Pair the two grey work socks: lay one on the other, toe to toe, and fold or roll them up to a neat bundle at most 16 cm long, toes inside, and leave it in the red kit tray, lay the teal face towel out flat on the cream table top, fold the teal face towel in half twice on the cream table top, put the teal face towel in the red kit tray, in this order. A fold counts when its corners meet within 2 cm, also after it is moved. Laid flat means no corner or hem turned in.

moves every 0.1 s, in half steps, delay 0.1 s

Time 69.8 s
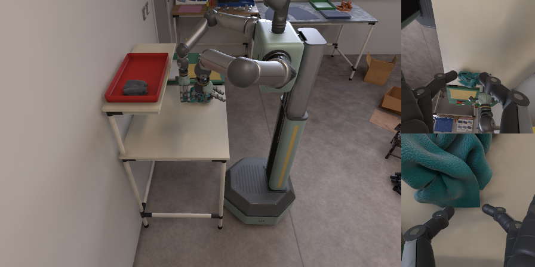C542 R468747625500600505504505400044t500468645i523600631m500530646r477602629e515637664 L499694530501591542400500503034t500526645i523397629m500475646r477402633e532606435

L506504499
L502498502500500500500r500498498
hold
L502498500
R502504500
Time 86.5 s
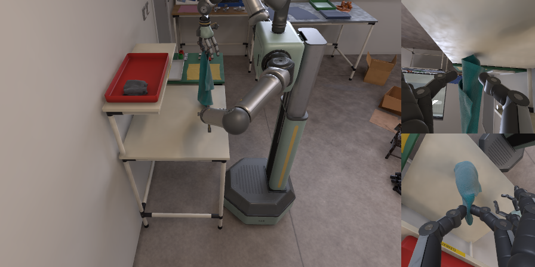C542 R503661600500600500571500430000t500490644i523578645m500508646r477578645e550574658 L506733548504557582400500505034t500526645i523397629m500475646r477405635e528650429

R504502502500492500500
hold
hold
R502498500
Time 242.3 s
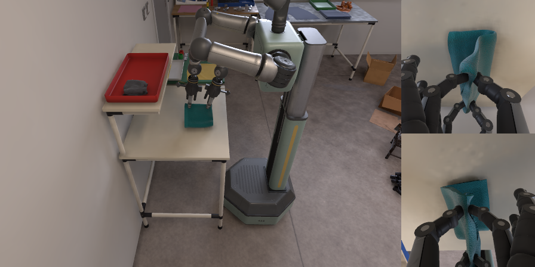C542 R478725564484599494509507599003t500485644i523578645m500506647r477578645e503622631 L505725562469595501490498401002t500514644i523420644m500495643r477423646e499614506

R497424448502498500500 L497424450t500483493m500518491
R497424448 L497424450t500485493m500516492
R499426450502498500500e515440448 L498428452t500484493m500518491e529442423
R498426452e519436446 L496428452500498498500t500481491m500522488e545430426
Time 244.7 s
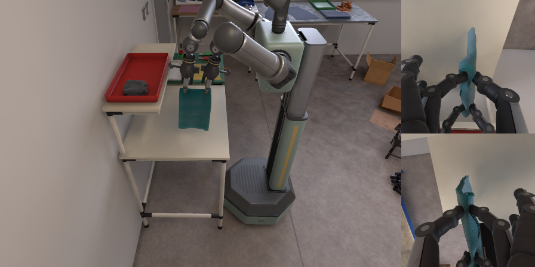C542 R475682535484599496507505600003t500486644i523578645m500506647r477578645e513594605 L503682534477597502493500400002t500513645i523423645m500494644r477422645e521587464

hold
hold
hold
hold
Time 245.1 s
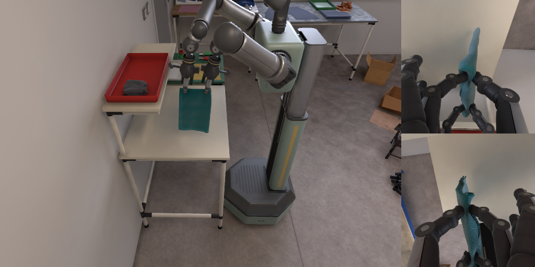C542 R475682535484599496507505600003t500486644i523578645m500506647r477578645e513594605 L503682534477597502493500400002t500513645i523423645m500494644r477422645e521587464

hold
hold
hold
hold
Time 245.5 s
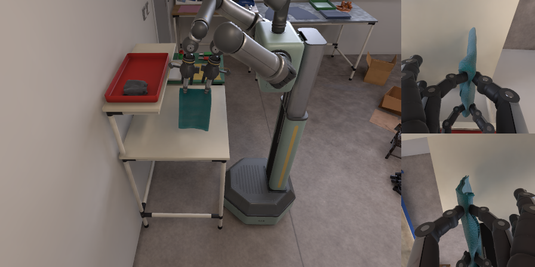C542 R475682535484599496507505600003t500486644i523578645m500506647r477578645e513594605 L503682534476597502493500400002t500513645i523423645m500494644r477422645e521587464

hold
hold
hold
hold
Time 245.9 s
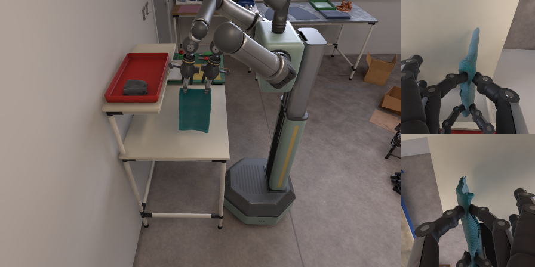C542 R475682535484599496507505600003t500486644i523578645m500506647r477578645e513594605 L503682534476597502493500400002t500513645i523423645m500494644r477422645e521587464

hold
hold
hold
hold
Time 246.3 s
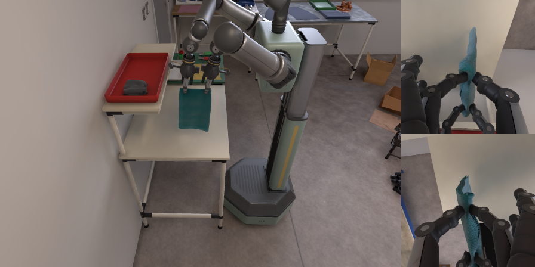C542 R475682535484599496507505600003t500486644i523578645m500506647r477578645e513594605 L503682534476597502493500400002t500513645i523423645m500494644r477422645e521587464

hold
hold
hold
R503504508 L503504508
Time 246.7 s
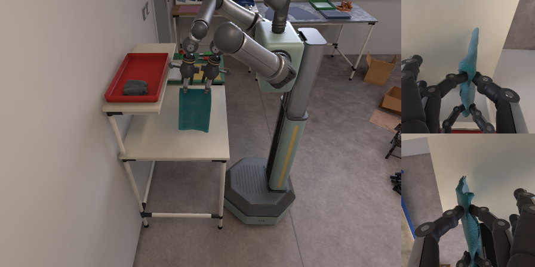C542 R475682535484599496507505600003t500486644i523578645m500506647r477578645e513594605 L503682534476597502493500400002t500513645i523423645m500494644r477422645e521587464

R503512516 L503510516500500502500
R505522528 L505520528500500504500
R503530538 L505530538501502506500
R505538550 L505540550501502506500
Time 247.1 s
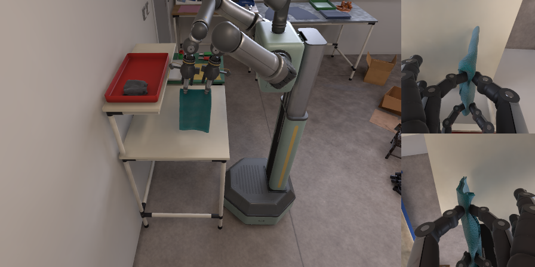C542 R476685538484599496507505600003t500486644i523578645m500506647r477578645e512596610 L503686538475597502492500400002t500513645i523423645m500494644r477422645e517588470

R503542560 L505544558501500506500
R504540566 L506540564501500506500e470512585
R506538568502500500500 L506538568e476512587
R507534572 L507534572502500504500
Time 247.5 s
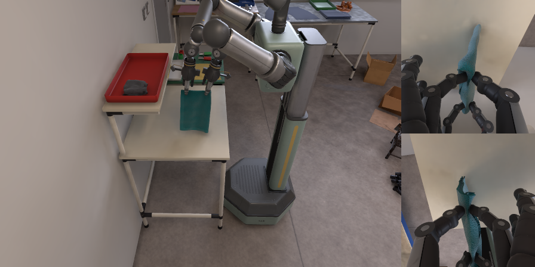C542 R476695551485599496507505600003t500486644i523578645m500506647r477578645e510600622 L503695550471596502492500400002t500513645i523423645m500494644r477422645e510591489

R507534572502500502500 L509534572504500502500
R505538572502500502500 L507538572
R505544572504500500500 L505544572504502500500
R504548570 L504550570
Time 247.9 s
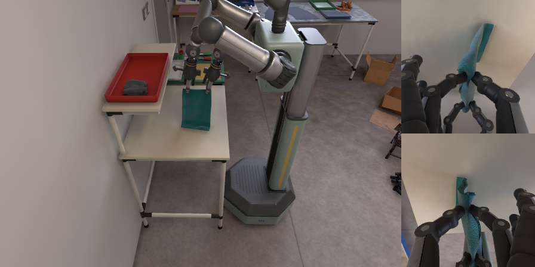C542 R477703567484599498507504600003t500486644i523578645m500506647r477578645e510604634 L504703566470595504492502400002t500513645i523422645m500494644r477422645e506598506

R504552568504500500500 L506554568504502502500e490540571
R504556566504500500500 L506556566504502502500t500486494m500515493e494542567
R506560564504502500500 L506558564504502500500t500484492m500518491e496548563
R506560562506502499500e501528530 L506560562506502499500t500482491m500522489e495552557
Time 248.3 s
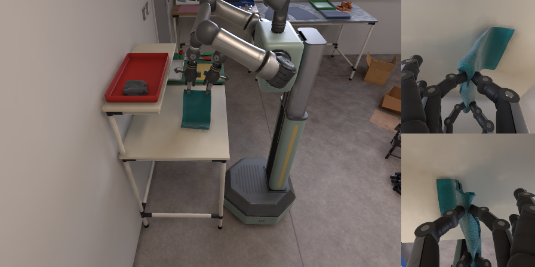C542 R478716582485599500507501600003t500486644i523578645m500506647r477578645e510611644 L505716581470595507491504401002t500513645i523422645m500494644r477422645e505607522

R505562558506500499500e498528524 L505562558506502499500t500480489m500525486e497554551
R503564556506500501500 L505566556506502499500t500477488m500528483e492572541
R503566554506502501500 L505566556508502501500t500476487m500529482e489588531
R503564552506502499500e499556528 L505564552508502501500e488596521
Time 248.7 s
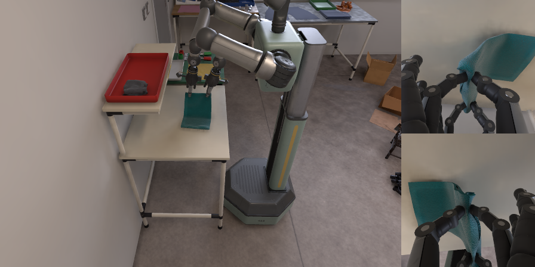C542 R478730595485599504508497600003t500486644i523578645m500506647r477578645e510618649 L505730595471595510489508401001t500513645i523422645m500494644r477422645e504623532

R505558550508500499500e499562530 L505558550508502499500e493596513
R504554548508500499500e503564530 L504552548508502499500t500478489m500526485e494594505
R504546542508502501500t500522489e502554522 L506548544510504501500t500482491i500501500m500522488r500501500e498588502
R503538536508502501500 L505540536510504501500t500483492m500520490e502568500
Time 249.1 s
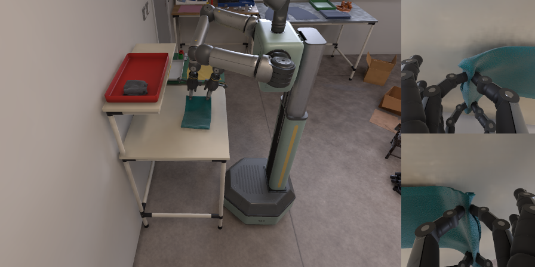C542 R479743607486598510509492599003t500486644i523578645m500506647r477578645e510631656 L506743606472595516488513402001t500513645i523423645m500494644r477422645e503643534

R503528528508500499500 L505528528508502499500t500485493m500517492e502548498
R504520520506500499500 L504518520t500489495m500512495e504536502
R503510510 L503510512504500500500e502530496
R503504506 L503504506i500499500
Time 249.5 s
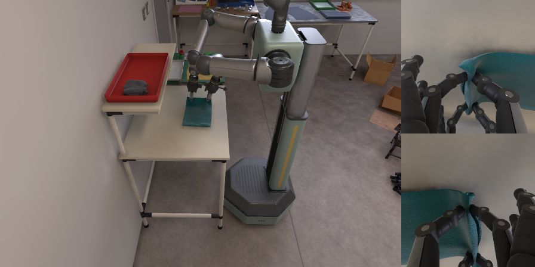C542 R479749613486598514509487599003t500486644i523578645m500507647r477578645e510634656 L506749612472594520487517402002t500513645i523424645m500494644r477423645e504651534

hold
Lr500499500
hold
R502498498502500500500
hold
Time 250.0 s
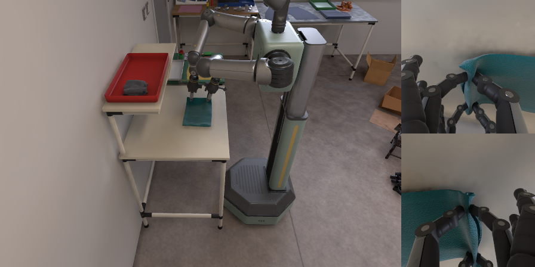C542 R479749614486598514509487599003t500486644i523578645m500507647r477578645e510634656 L506750612472594521487518403002t500513645i523422645m500494644r477422645e504652534

L502498496
R502498498
hold
hold
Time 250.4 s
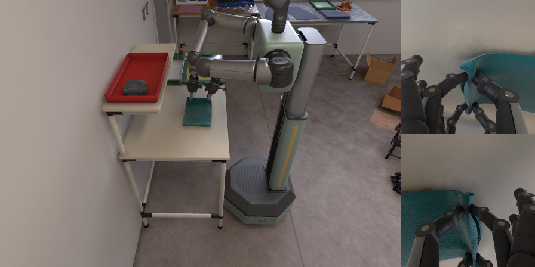C542 R479749613486598515509486599003t500486644i523578645m500507647r477578645e510634656 L506750612472594521487518403002t500513645i523422645m500494644r477422645e504652534

Rt500519491i500502499m500468478r500502499 Lt500491496i500497499m500509496r500498499
R502498502t500505497i500512493m500488491r500512494 L502498500t500502499i500488494m500496500r500488494
R502498504t500488501i500514492m500514499r500518490 L502498504t500514500i500482489m500481502r500480488
R503498506t500482501i500521486m500523499r500517490 L503498508t500518500i500484490m500477503
R503496508t500481501m500525500r500513491 L503498508t500517500i500487491m500480502r500488492
R501496510t500488501i500510492m500516500r500508493 L501496508t500510500i500491492m500489501r500492493
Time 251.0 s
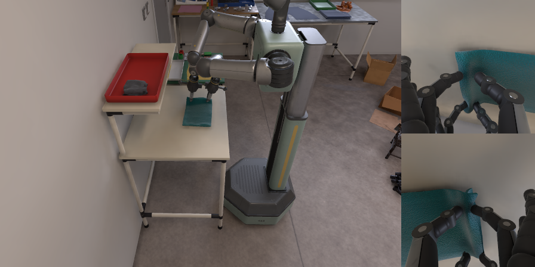C542 R479749615486598515509486599027t500476644i523595635m500521646r477595635e511634657 L506750613472594521487518403031t500525645i523405635m500477646r477404635e504652535

R501488510t500495500i500505496m500506500r500505495 L501488508t500504500m500496500
R503478506m500500501r500504496 L503478506i500496497r500496497
R502464496496500500500m500499500r500502498 L500464496496500502500i500498498r500498498
R498456482494498501500t500497500m500502500 L498456480492496503500t500502500i500496496m500498500r500496496
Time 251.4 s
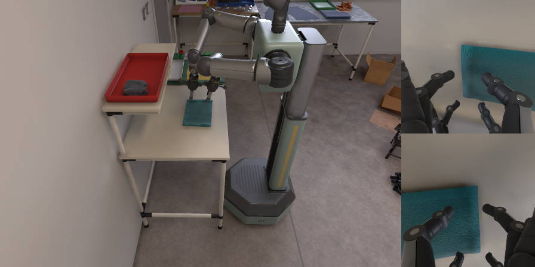C542 R479746617486598514509487599045t500468645i523603629m500531647r477598633e513631660 L506747615472594521487518402044t500532645i523400631m500470647r477400631e505649536

R494462458490496501500t500494500m500506500 L494462456486492501500t500505500i500498498m500495500r500498498
R490472433486494501500t500491500m500509500r500505495 L488472431480490500500t500508500m500491500e496456496
R486490417486494501500t500491500m500509500 L484490415480490500500t500510500m500490500
R484506411488494501500m500506500e484508479 L482506409482490502500m500493500e490462481
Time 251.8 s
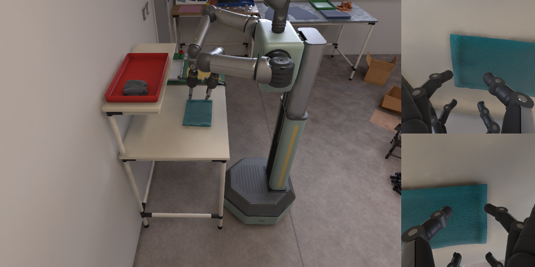C542 R477739606484599506506495600057t500462645i523603629m500537647r477597634e511629657 L504739604470595509492507401055t500536645i523397629m500464647r477397629e503642534

R484520417492496499500e471520446 L484520411e485464471
R488522431 L485522427496498500500e485480463
R491518449 L491520447e485504465
R497514466 L497514464e489508473
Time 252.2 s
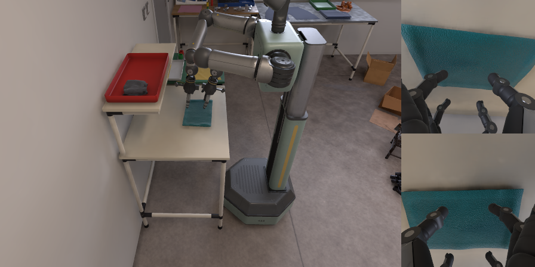C542 R474744590485599501504500600065t500458645i523603629m500541647r477598633e506633646 L500744587470595501496500400065t500542645i523397629m500460647r477397629e500638527

L501504484
R502500498 L502500496
hold
R502498498
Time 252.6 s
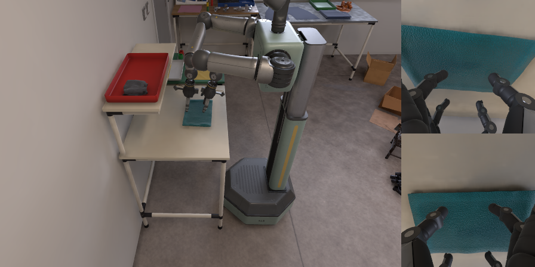C542 R473745587485599501504500600066t500458645i523603629m500541647r477598633e505634644 L500745584470595501496500400066t500543645i523397629m500459647r477397629e500638526

hold
hold
R502498496
R502498496
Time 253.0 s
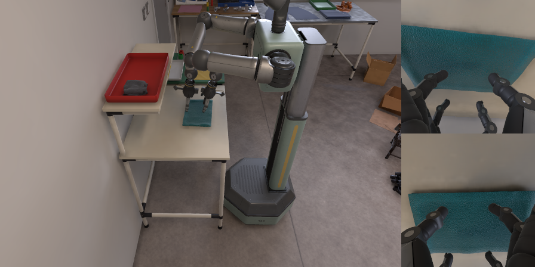C542 R473745587485599501504500600066t500458645i523603629m500541647r477598633e505634644 L500745584470595501496500400066t500543645i523397629m500459647r477397629e500638526

hold
hold
R502504498 L502504498
R504512498500502502500 L504512498500502500500
R506522499 L506522497
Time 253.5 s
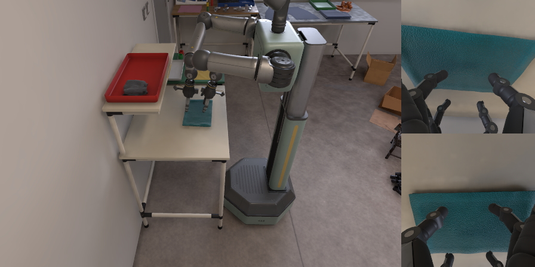C542 R473746587485599501504500600066t500458645i523603629m500541647r477598633e505635644 L500746584470595501496500400066t500543645i523397629m500459647r477397629e500639526

R506530499500504500500 L506530497500504500500
R506534499 L506534495
R506534499500504500500 L506534495500504500500
R506526499 L506524497
